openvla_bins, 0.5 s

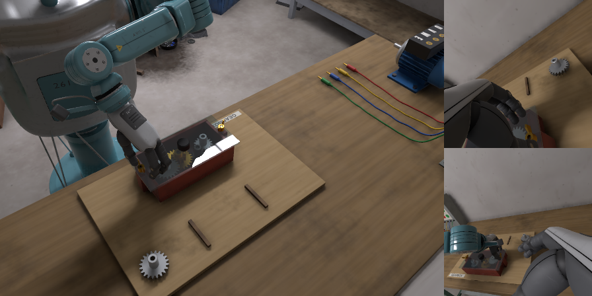R -426 -127 588, 60 -3 80, 54 75 -38, 96, tips 15 -12 123, 21 106 124, 4 106 125. L -156 36 719, -2 67 74, -86 -39 33, 37, tips 16 -20 125, 24 -72 125, 6 -71 126. Camera 655, 3 -67 -74

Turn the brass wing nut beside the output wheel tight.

128 128 128 128 128 128 255 128 128 128 128 128 128 128 128 128 136 125 131 127 135 137 94 127 126 127 128 128 128 128 128 128
